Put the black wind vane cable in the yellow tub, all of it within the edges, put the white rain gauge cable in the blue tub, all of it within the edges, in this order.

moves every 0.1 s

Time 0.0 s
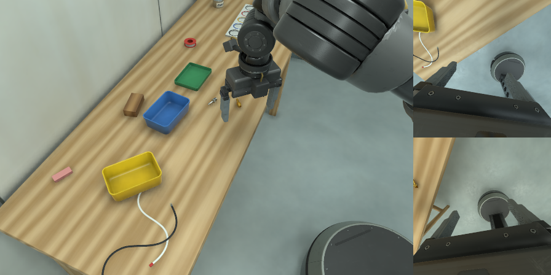C550 R608644461500600500593500536110e669553442 L521642385500600500593500536110e530548327

L500500500500500500460
L496500496500498500460
L490501491500495500460
L480503481500489500460
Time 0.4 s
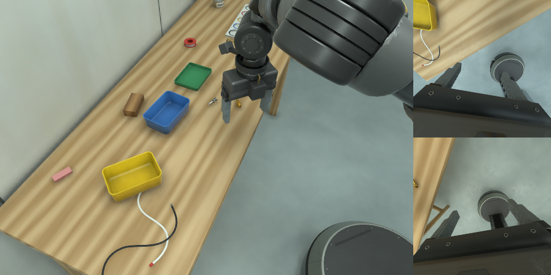C550 R608644461500600500593500536110e669553442 L518642382500600500592500540083e529549326

L469504472500484500460
L461505465500480500460
L458506462500478500463
L457506460500477501500
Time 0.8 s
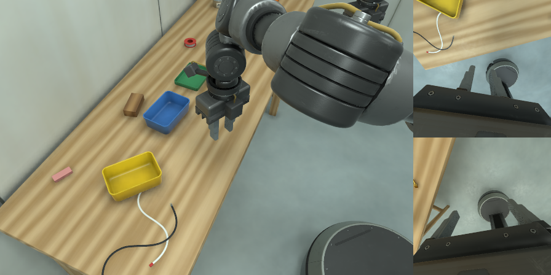C550 R608644461500600500593500536110e669553442 L502644368501600501577499564025e528555316

L457506461499477501500
L456506460499477501500
L457506461499477501500e498507495
L456505461500477501500e497507498
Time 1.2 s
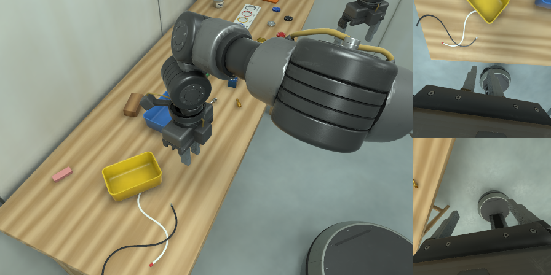C550 R608644461500600500593500536110e669553442 L485647353500600500552500585024e527559311

L455505460500477500500
L456506460500477500500
L456506460499477501500
L457506461499478501500
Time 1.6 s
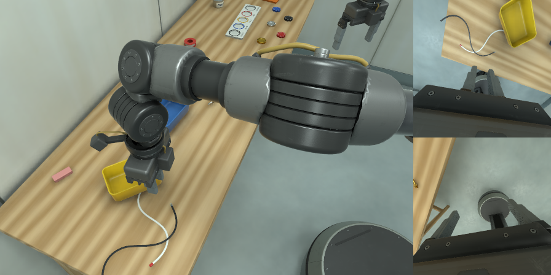C550 R608644461500600500593500536110e669553442 L467649337501600501523499597024e524565313

L459505463499479501500
L465504469499482501500
L474503478499486501500
L485501488499492501500
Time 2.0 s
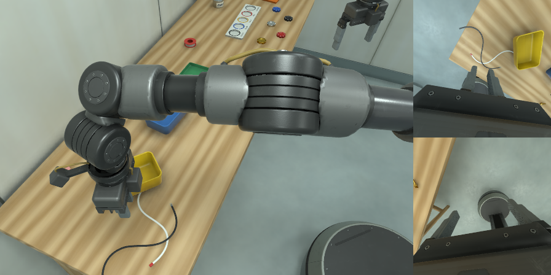C550 R608644461500600500593500536110e669553442 L454651325501600500500500600024e519572323

L493500495500497501500
hold
hold
hold
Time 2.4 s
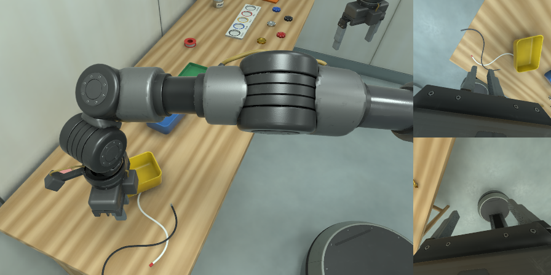C550 R608644461500600500593500536110e669553442 L453651325500600500499500600024e518573325

R500502500 L500501500
R500506500e500506500 L500506500e501504500
R501512500e501513500 L501512500e501511500
R501519500e501520500 L501519500e500519500
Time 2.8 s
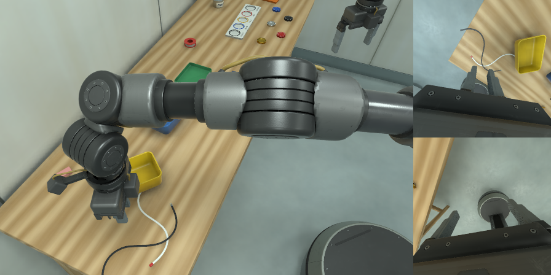C550 R608648461500600500593500536110e669555442 L453655325500600500499500600024e518575325

R500524500e500523501 L500523501e500523500
R500529500e499526502 L500529500e499526499
R500526500e499524501 L500526500e499524499
R501523500e500522500 L500523500e500523499
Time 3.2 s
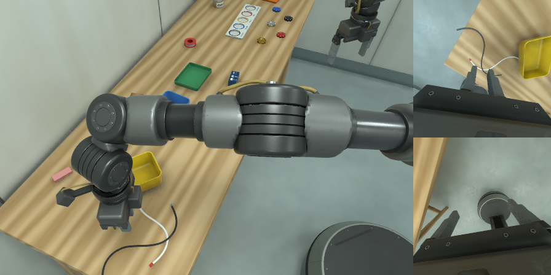C550 R608659461500600500593500536110e668565442 L453666325500600500499500600024e518585325

R501521500e500521499 L500520500e500522500
R501521500e500522500 L501521500e500522500
R500521500e500522500 L501521500e500521500
R500522500e500523500 L500522500e500522500
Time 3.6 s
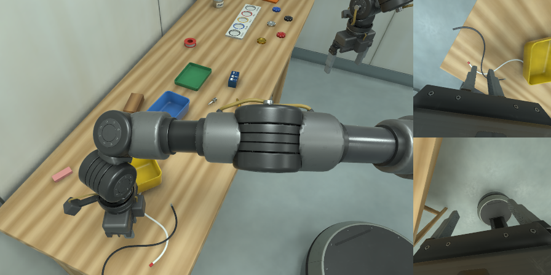C550 R608668461500600500593500536110e668574442 L453675325500600500499500600024e518594324

R500522500e500522500 L500521500e500522500
R501521500e500521500 L500520500e500522500
R501521500e500521500 L501521500e500522500
R501521500e500521500 L501521500e500522500
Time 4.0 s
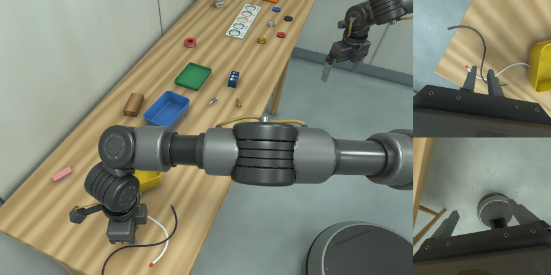C550 R608677461500600500593500536110e668583442 L453683325500600500499500600024e518603325

R500521500e500521500 L501521500e500521500
R500520500e500521500 L500520500e500520501
R500518500e501520499 L500517500e501519501
R500513500e501517498 L500513500e501516502
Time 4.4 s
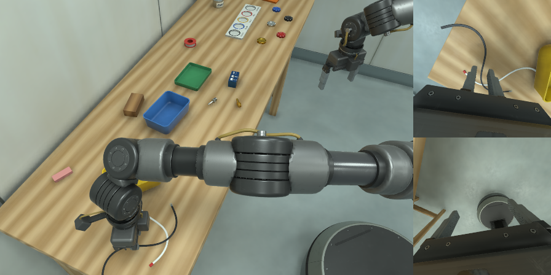C550 R608684461500600500593500536110e668592442 L453691325500600500499500600024e518612325

R501507500e501509498 Le501510501
R501502500
L501499500
hold
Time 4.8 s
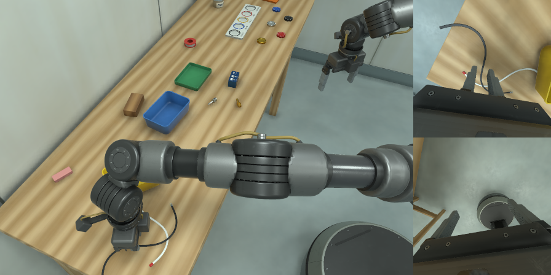C550 R608685461500600500593500536110e669594442 L453692325500600500499500600024e518614325

hold
L500507500
R500500500 L500513500
L501519500
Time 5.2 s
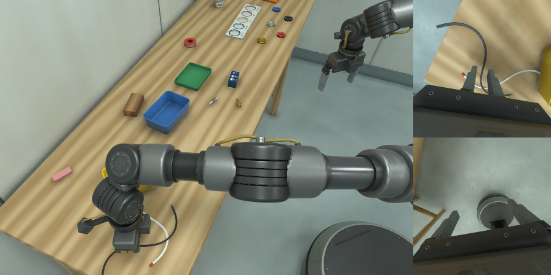C550 R608685461500600500593500536110e669594442 L453695325500600500499500600024e518615324

L501520500
L500518500
L500514500
L500511500
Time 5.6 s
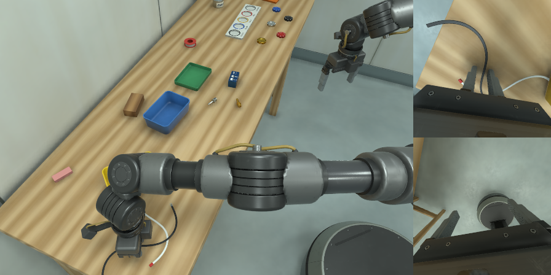C550 R608685461500600500593500536110e669594442 L453701325500600500499500600024e517619323

L501512500
hold
hold
L501513500
hold
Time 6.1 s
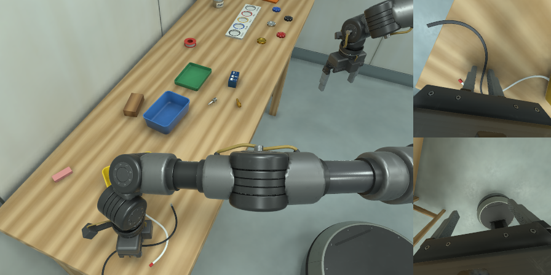C550 R609685461500600500593500536110e669594442 L453701325499600500499500600024e517620323

L501513500500500499476
hold
hold
hold
hold
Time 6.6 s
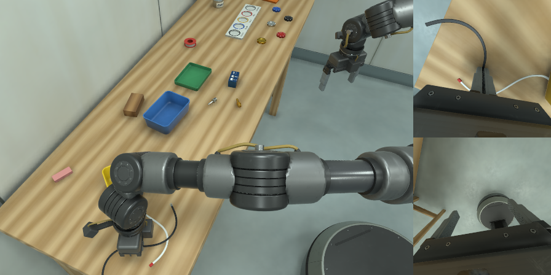C550 R609685461500600500593500536110e669594442 L454701326499600500499500600000e517620323

hold
L499512497
R498500499 L499507497
L499500498499502500500
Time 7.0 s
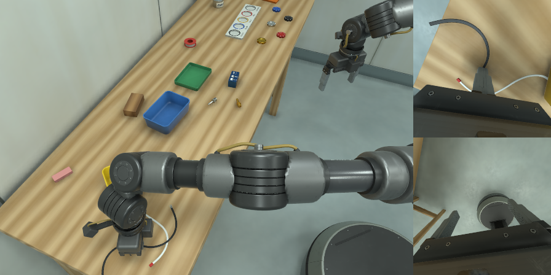C550 R609685461500600500593500536110e669594442 L454701326500600500499500600000e517620323

R498500500 L499487499499504501500
L499471501499506502500
L499455504499508503500
L500449506499509504500
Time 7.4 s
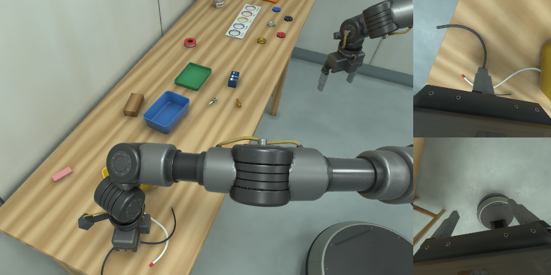C550 R608685461500600500593500536110e669594442 L453692325497600499507501600000e519613323

L499446506499509504500
L499447505499509503500
R499500499 L498447506499510503500
L498447509499511503500
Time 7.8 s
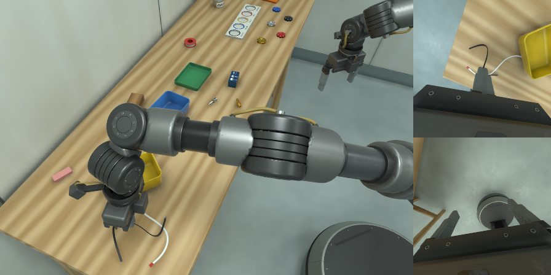C550 R608685461500600500593500536110e669594442 L452670328492600499520503598000e523600328

L498450516499512504500
L496456523498514505500
L495465531498516506500
L493475537498517506500
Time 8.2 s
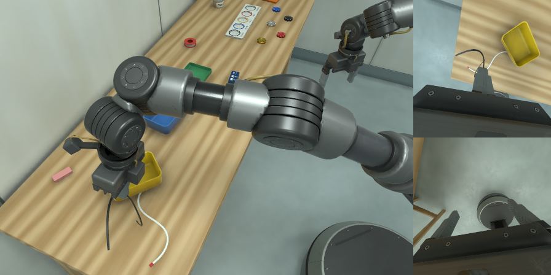C550 R608685461500600500593500536110e669594442 L451652337485599499538507592000e528591336

L493485542499517506500
L493493544499517506500
L493497546499517506500
L493499545499517506500
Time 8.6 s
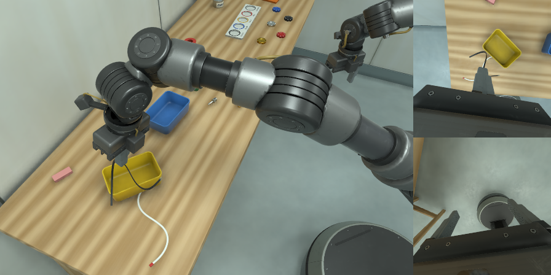C550 R608685461500600500593500536110e669594442 L448648352478597501556512582000e530588342

L494499542499515506500
L494499537499513505500
L496499528500510504500
L497500519500507503500
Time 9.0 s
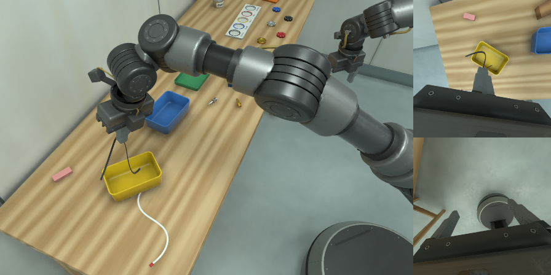C550 R608685461500600500593500536110e669594442 L446648370471596504571518568000e530588348

L499500510500504502500
hold
hold
hold
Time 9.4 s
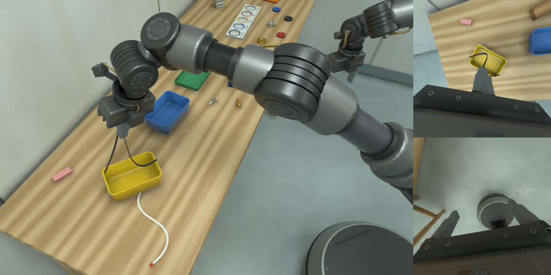C550 R608685461500600500593500536110e669594442 L445648372469595505573520565000e530588348

hold
hold
hold
hold
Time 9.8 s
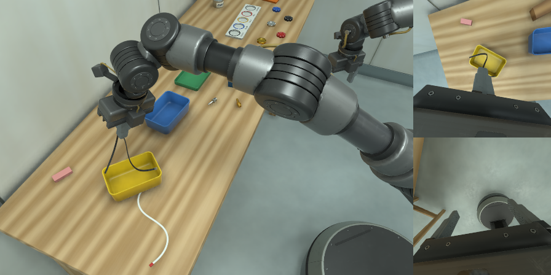C550 R608685461500600500593500536110e669594442 L445648372469595506573520565000e530588348

hold
hold
hold
hold
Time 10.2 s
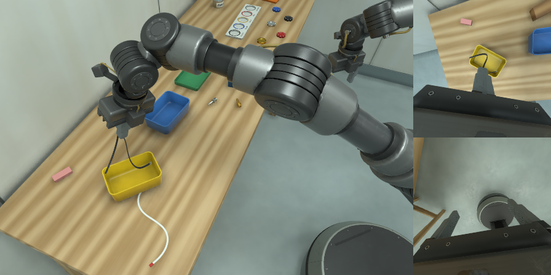C550 R608685461500600500593500536110e669594442 L445648372469595506573520565000e530588348

hold
hold
hold
hold
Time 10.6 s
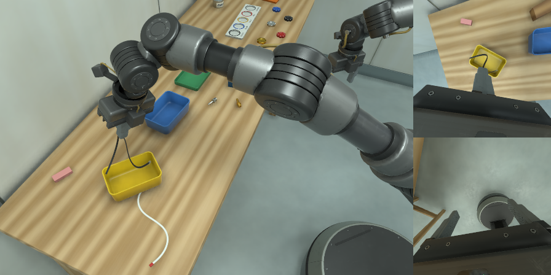C550 R608685461500600500593500536110e669594442 L445648372469595506573520565000e530588348

hold
hold
hold
hold
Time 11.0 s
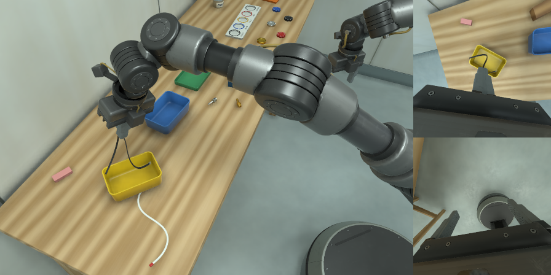C550 R608685461500600500593500536110e669594442 L445648372469595506573520565000e530588348

hold
hold
hold
hold
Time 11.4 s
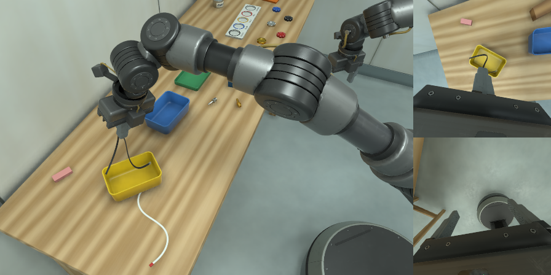C550 R608685461500600500593500536110e669594442 L445648372469595506573520565000e530588348

hold
hold
hold
hold
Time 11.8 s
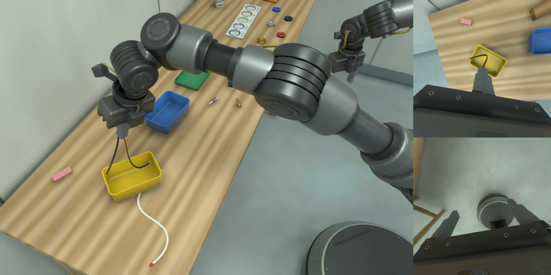C550 R608685461500600500593500536110e669594442 L445648372469595506573520565000e530588348

hold
hold
hold
hold
